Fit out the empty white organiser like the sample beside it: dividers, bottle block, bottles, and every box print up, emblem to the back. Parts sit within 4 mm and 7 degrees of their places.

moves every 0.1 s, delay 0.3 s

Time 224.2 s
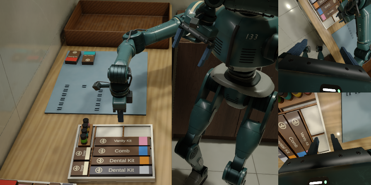C538 R482722489499599512501488599049e493678558 L541658493469595494434483573110e631614482

R477500545498517498500
R477500546498517498500
R477500546499517498500
R477500545499517498500
R476500545499517498500
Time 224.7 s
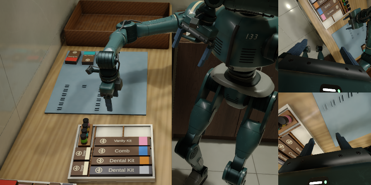C538 R471721511504600508528491596072e485678582 L540658493469595494434483573110e631614482

R477500545498517499500
R476500546498518499500
R476500545498517499500
R476500544498517499500
R476500546498517499500
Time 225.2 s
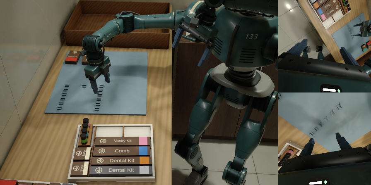C538 R458721536509600502558493581072e484679605 L541658493469595494434483573110e631614482

R476500546498517500500
R476500545498517500500
R476500545498517500500
R475500545498517500500
R475500545498517500500
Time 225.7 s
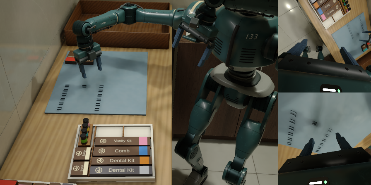C538 R445721562510599494581495558072e489677623 L541658494469595494434483573110e631614482

R475500545498517501500
R475500545498517501500
R475500545498517501500
R475500544499517501500
R475500545499517501500
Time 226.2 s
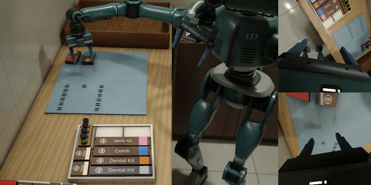C538 R431721588506599487596497528072e493676632 L541658493469595494434483573110e631614482

R477503540498516502500
R480506535499514502500
R486512525500509501500
R491517514500505501500
R496515506
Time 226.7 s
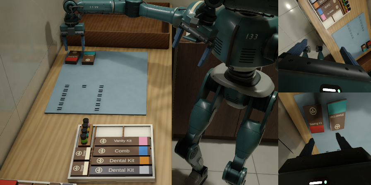C538 R418722612500598482600500496072e492676630 L541658494469595494434483573110e631614482

R499509502500501500500
hold
hold
hold
hold
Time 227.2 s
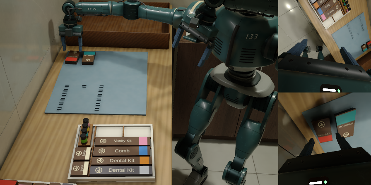C538 R415728618498598482599500489072e491677628 L541658493469595494434483573110e631614482

hold
R499502500
R499504500
R499508500
R499512500
R500514500
R500514500
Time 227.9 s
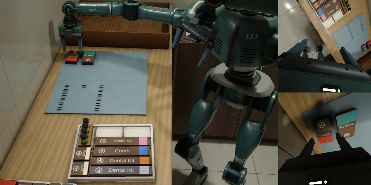C538 R414730618498598482599500489072e491678627 L541658493469595494434483573110e631614482

R500509500
R500505500
R500502500
hold
hold
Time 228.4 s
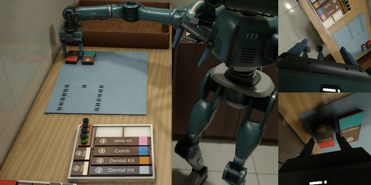C538 R414736618498598482599500489072e491679627 L541658493469595494434483573110e631614482

R500500500500500500497
hold
R500500500500500500497
hold
R500500500500500500497
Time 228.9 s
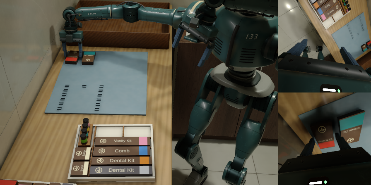C538 R414736618498598482599500489069e491679627 L541658493469595494434483573110e631614482

hold
R500500500500500500497
hold
R500500500500500500497
hold
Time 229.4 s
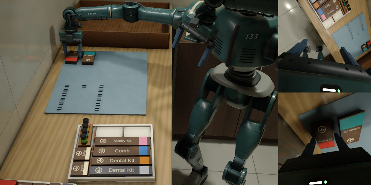C538 R414736618498598482599500489060e491679627 L541658493469595494434483573110e631614482

R500500500500500500497
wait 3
R500496500
R500491500
R501483499
R502476496500499500500
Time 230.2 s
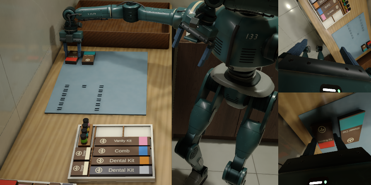C538 R414736618498598482599500489057e491679627 L541658493469595494434483573110e631614482

R506478490500496500500
R511484482500493500500
R518492471500489500500
R524498462500486500500
R528500457500485499500
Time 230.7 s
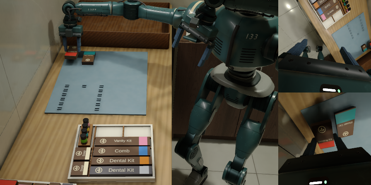C538 R416726614498598482600501493057e492676631 L541658493469595494434483573110e631614482

R529500455500484499500
R528500454500484500500
R528500454499484500500
R528500454499484499500
R528500455500484499500
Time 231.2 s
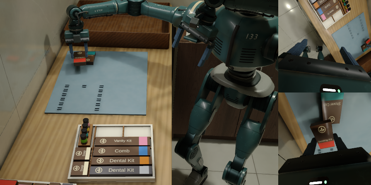C538 R430725592504598483598500521057e495675635 L541658493469595494434483573110e631614482

R528500455500483500500
R528500455499483500500e491503484
R528500455499484499500e490502481
R528500454500484499500
R529500454500484500500
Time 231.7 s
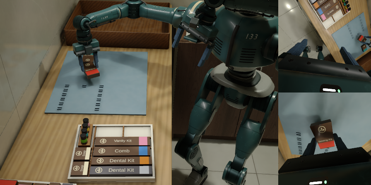C538 R445725566509598484587500550057e492677629 L541658493469595494434483573110e631614482

R528500455499484500500
R528500456500484500500
R528500455500484500500
R527500455499484500500
R527500455499484500500
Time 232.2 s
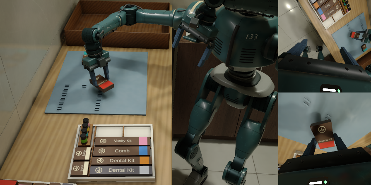C538 R461725541514598487567500574057e486680613 L541658494469595494434483573110e631614482

R527500456500484500500
R528500455500484500500
R528500455500484500500
R528500456500484500500
R528500455500484500500
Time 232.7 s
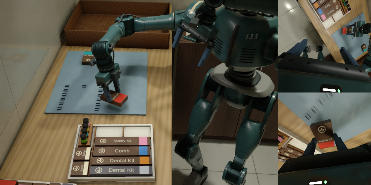C538 R478725513517598493538500593057e484683590 L541658493469595494434483573110e631614482

R527500456499485500500
R525500459499486500500
R521501466500487500500
R515504475500491500500
R509507485499495500500
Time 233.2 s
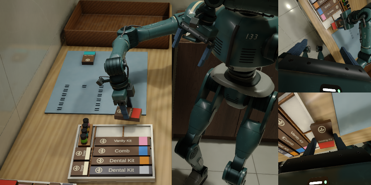C538 R492725491518598498511500599057e490683564 L541658493469595494434483573110e631614482

R504508493
R501507498
R500504500500500500500
hold
hold
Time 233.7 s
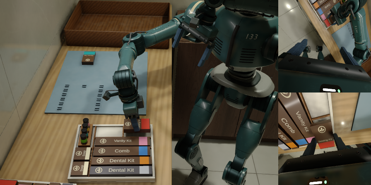C538 R498728481519598500499500600057e494684555 L541658494469595494434483573110e631614482

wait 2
R500500501
R500501502
R500504502
R500507501
R500507500
R500506500
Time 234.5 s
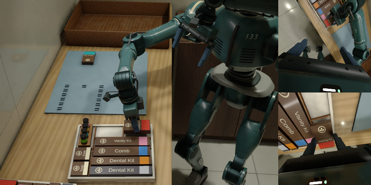C538 R498729482519598500499500600057e494684556 L541658493469595494434483573110e631614482

R500506500
R500506500
R500505500
R500504500
R500503500
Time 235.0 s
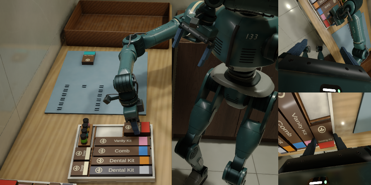C538 R498733482519598500499500600057e494686556 L541658493469595494434483573110e631614482

hold
hold
hold
R500500500500500500507
hold
hold
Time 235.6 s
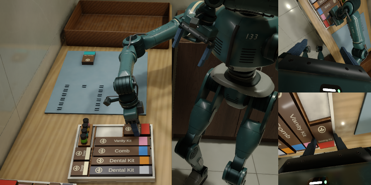C538 R498734482519598500499500600057e494686557 L541658493469595494434483573110e631614482

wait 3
R500496500
R500492500
R499485503500499500500
R496480508500497500508
R491483518500494501500
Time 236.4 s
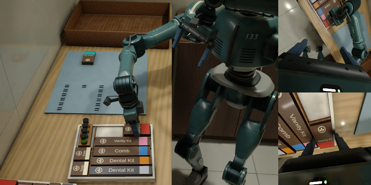C538 R498733482519598500499500600064e494686556 L541658493469595494434483573110e631614482

R487490528500491501500
R482496537500488501500
R479499544500485502500
R478500547499484502500e486495544
R478500547499485502500e489496544
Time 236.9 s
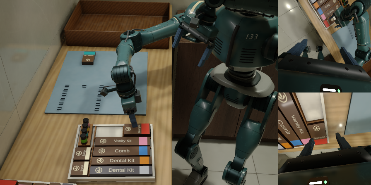C538 R493725491517599502488500599072e489683567 L541658493469595494434483573110e631614482

R478500547500485501500e493499543
R477500547500484501500e496499542
R477501548500484502500e498497542
R478501547500485502500
R477500546499485501500
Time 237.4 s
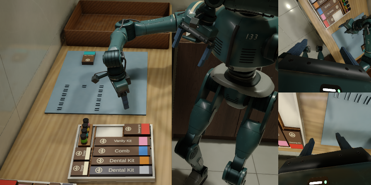C538 R481725518513599505459500591072e484682591 L541658493469595494434483573110e631614482

R477500547499484501500
R477500547499484502500
R477500546499484502500
R478500546499485501500
R478500546499485501500
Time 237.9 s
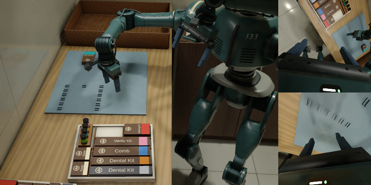C538 R468726544508599507434500575072e486679614 L541658494469595494434483573110e631614482

R478500546499484501500
R477500546498484501500
R478500546498484501500
R478500547498484501500
R478500546498485501500
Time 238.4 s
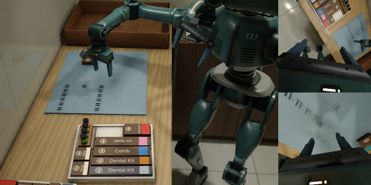C538 R456726570503600506414500552072e494676633 L541658493469595494434483573110e631614482

R477500546499484501500
R478500545499484501500
R478500545498485501500e508500512
R480500541498486500500
R483500535499487500500
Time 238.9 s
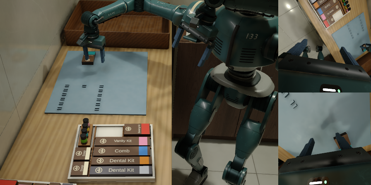C538 R443726596500600503403500524072e501672644 L541658493469595494434483573110e631614482

R488503525500491500500
R493505514500495501500
R497507506
R499507502
R500504500500500500500
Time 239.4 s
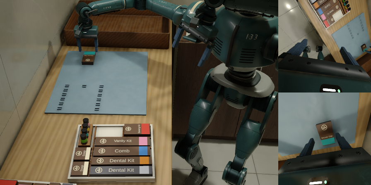C538 R435727615500600501400500502072e503672646 L541658494469595494434483573110e631614482

hold
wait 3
R500501500
R500504500
R500509501
R501512501
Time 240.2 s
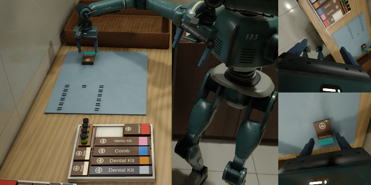C538 R434729616499600501400499501072e503672646 L541658493469595494434483573110e631614482

R501514501
R500514500
R500510500
R500505500
hold
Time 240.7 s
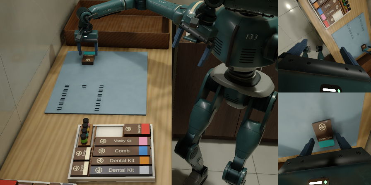C538 R434735617499600501400499501072e503672646 L541658494469595494434483573110e631614482

hold
R500500500500500500497
hold
hold
R500500500500500500497
hold
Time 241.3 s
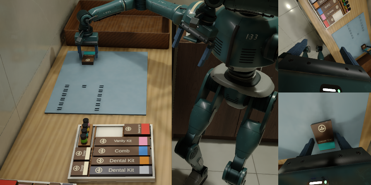C538 R434737616499600501400499501069e503672646 L541658493469595494434483573110e631614482

R500500500500500500497
hold
R500500500500500500497
hold
R500500500500500500497
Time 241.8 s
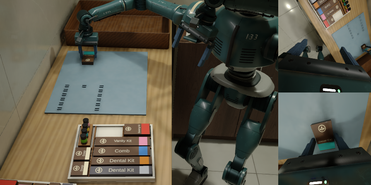C538 R434737616499600501400499501063e503672646 L541658493469595494434483573110e631614482

hold
R500500500500500500497
hold
hold
hold
hold
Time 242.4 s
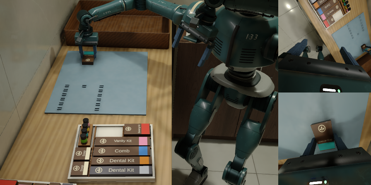C538 R434737616499600501400499501057e503672646 L541658493469595494434483573110e631614482

R500496500
R500491500
R500482499
R501474496500501500500
R504474488500504500500
R507480478500508500500
R509489465500512500500
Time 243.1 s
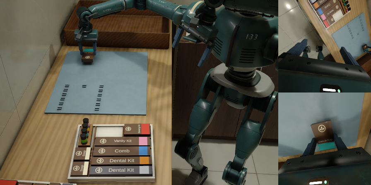C538 R435729616499600501400499502057e503672646 L541658494469595494434483573110e631614482

R512496454500515500500
R513499451500516500500
R514500449500517499500
R514501448500517499500
R514500448500517500500
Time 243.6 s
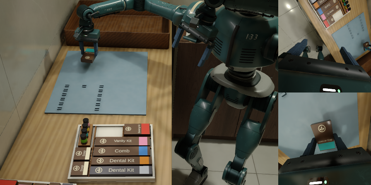C538 R440723595499600501403499525057e499673642 L541658493469595494434483573110e631614482

R514500449500518500500
R514500449499518500500e485504472
R514500448499517500500e485501469
R514500448500517501500e487503466
R514500449500517500500
